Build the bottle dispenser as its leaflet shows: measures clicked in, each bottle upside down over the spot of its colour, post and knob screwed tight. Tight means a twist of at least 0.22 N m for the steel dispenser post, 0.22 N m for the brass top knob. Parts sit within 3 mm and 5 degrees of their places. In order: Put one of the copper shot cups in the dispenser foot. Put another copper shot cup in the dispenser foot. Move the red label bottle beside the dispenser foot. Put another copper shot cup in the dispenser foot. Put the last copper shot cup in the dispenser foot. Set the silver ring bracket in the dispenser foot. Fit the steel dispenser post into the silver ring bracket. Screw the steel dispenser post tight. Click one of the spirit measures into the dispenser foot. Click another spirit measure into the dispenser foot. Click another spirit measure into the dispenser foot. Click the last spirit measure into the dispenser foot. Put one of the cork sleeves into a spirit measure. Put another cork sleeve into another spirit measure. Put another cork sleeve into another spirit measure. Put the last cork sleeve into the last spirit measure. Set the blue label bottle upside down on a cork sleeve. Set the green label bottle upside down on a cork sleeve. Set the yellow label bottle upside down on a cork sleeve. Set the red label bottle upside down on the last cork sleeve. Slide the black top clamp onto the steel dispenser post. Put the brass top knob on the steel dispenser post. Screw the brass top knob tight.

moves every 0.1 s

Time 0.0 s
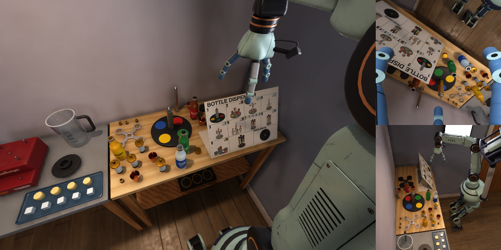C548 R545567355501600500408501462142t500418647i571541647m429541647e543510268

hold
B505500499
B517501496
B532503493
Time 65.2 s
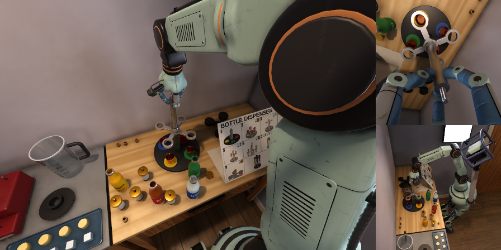C547 R486594366494598518477481595016t500485646i515509646m487508646e532515281

R498501500500548499500
R498501500500548499500
R498501501500548500500
R499501501500548500500
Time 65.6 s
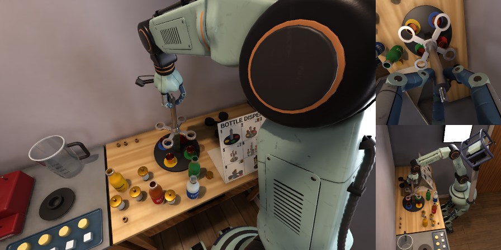C547 R486594366508598517546481587016t500485646i515508646m487508646e528517284

R499501501499548500500
R499501502499548500500
R499501502500548500500
R499501502500548499500
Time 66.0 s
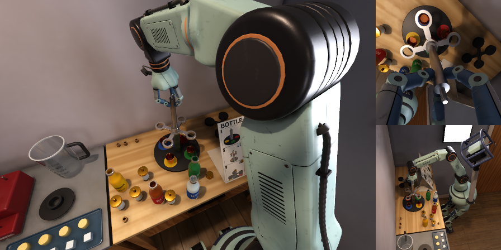C548 R486594366517598508592482535016t500485646i515508646m487508646e523521290

R500501502500548499500
R500501502500548500500
R500501502499548500500
R501501502499548500500
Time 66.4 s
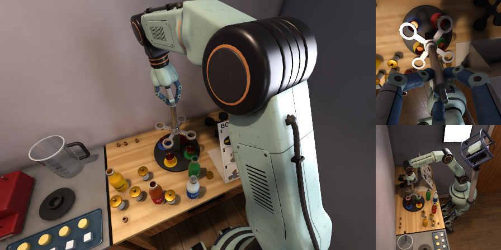C547 R485594367518598494592481466016t500485646i515508646m487508646e520525297

R501501502500544500500
R501501501500528500500
Ri472489482m525485482
hold
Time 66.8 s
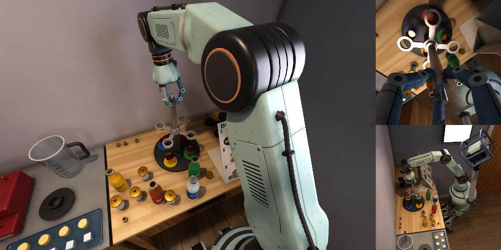C548 R485594367513598488570482431016t500485646i515509646m487508646e520527300

hold
Rt500509495i485494492m514492492
Rt500501500i500499500m501500500
R501502500502500502500t500498500i502501500m498501500
R501503499505501505500t500496500i503502500m497502500
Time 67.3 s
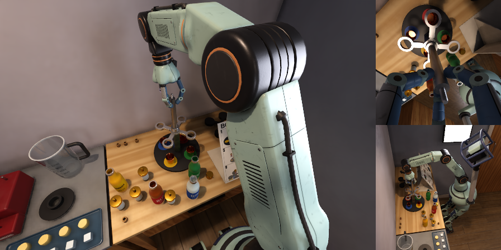C548 R485594367512599489570483431019t500484646i516509647m485509647e521526299

R502503498506502506500t500492500i505503500m493504500
R502502499506502506500t500492500i506503500
R501502500506501506500t500495501i504502500m495502500
R501502500505499506500
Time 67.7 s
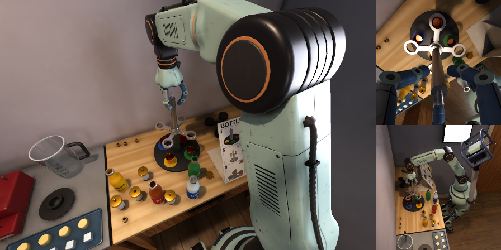C548 R486596367504600497569495428033t500475646i522512646m479513647e525522293

R501500499503487504500
R500500500501473502500
R500500500500459501500
R500500500500449500500
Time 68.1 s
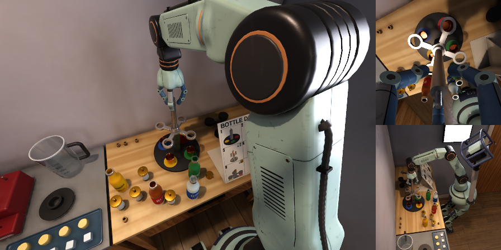C548 R486596366500600500591500458034t500475647i522513646m478512646e527520291

R500500500501444500500
R500500500500443501500
R500500500500443501500
R500500501500443500500
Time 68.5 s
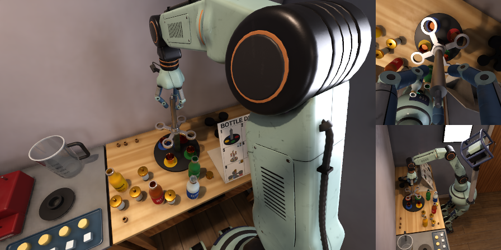C548 R486596366500600500591500541034t500475647i522513646m478512646e527520291

R500500500500443500500
R500500500500443500500
R500500500500443500500
R500500500500443501500
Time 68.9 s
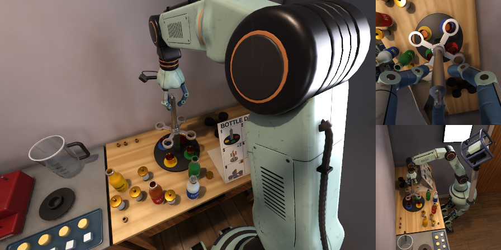C548 R486596367500600500530500595034t500475647i522513646m478512646e527520291

R500500500500442501500
R500500500500442500500
R500500500500443500500
R500500500500443500500
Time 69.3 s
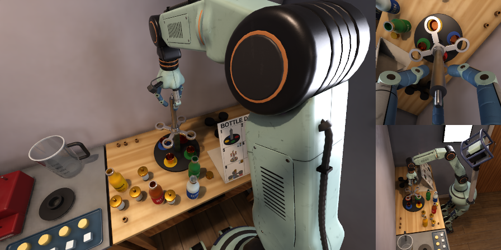C548 R486596367500600500446500584034t500475647i522513646m478512646e527520291

R500500500500444500500
R500500500500443501500
R500500500500443501500
R500500500501442500500
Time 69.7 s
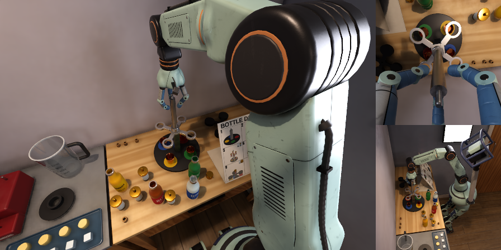C548 R486596367500600500401500515034t500475647i522513646m478512646e527520291

R500500500501443500500
R500500500500443500500
R500500500500443500500
R500500500500443500500
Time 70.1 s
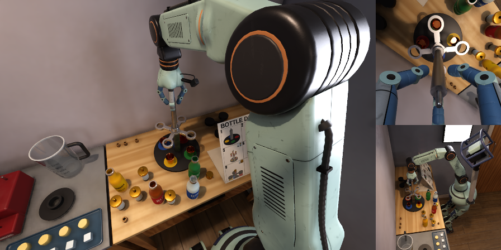C548 R486596367500600500424500435034t500475647i522513646m478512646e527520291

R500500500500442500500
R500500500500443501500
R500500500500443501500
R500500500501447500500
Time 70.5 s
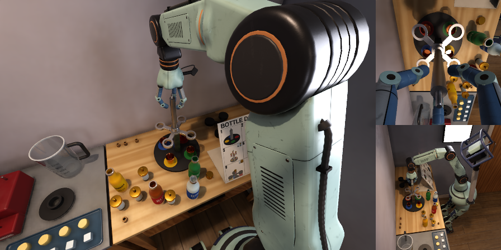C548 R486596367500600500500500400034t500475647i522513646m478512646e527520291

R500500500501467500500
hold
hold
R500500500500500500500
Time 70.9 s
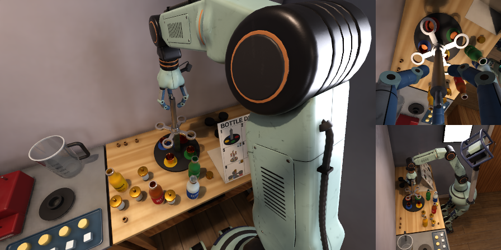C548 R486596367500600500529500404034t500475647i522513646m478512646e527520291

hold
Rt500505500i495497500m505497500
Ri491495500m509495500
Rt500505500i494497500m504498500
Rt500505500i496498500m505498500
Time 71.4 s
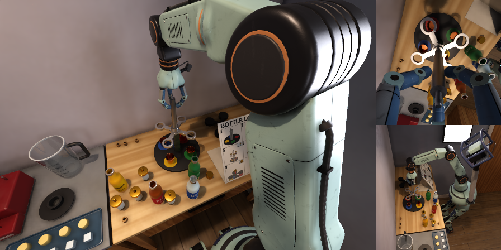C548 R486596367500600500529500404022t500480647i516509647m484509647e527520291

Rt500501500i499500500m501500500
Rt500506497i491495496m509495496
Rt500512493i483490490m517490490
Rt500515492i479488487m521488487
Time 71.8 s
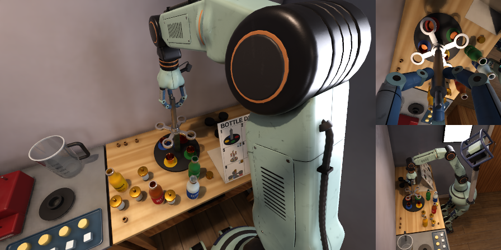C548 R486596367500600500529500404017t500484645i514508646m486508646e527520291

R500500500500504500500t500515492i479488486m521488486
R500500500500523500500t500516492i477487485m523487485
R500500500500544500500t500517491i476487484m523487484
R500499500500554500500i475487483m524486483
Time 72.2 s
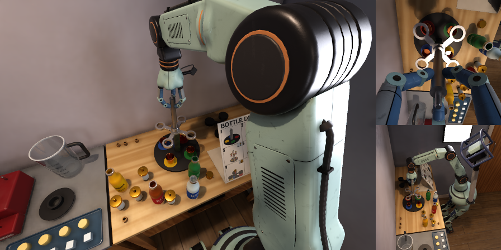C548 R486596366500600500485500401016t500484645i514507646m487508646e527520291

R500499500500556500500t500519490i474487482m525485482
R500500500500556500500
R500500500499556500500
R500499500499556500500
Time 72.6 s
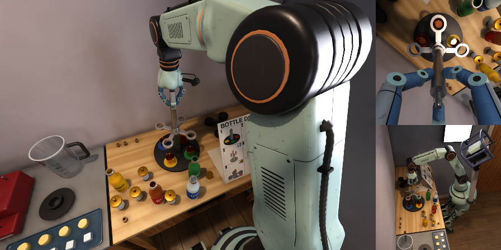C548 R486596366500600500417500445016t500484645i514507646m487508646e527520291

R500499500500556499500
R500500500500556499500t500518490i474488482m524485483
R500500500500556500500
R500499500500556500500
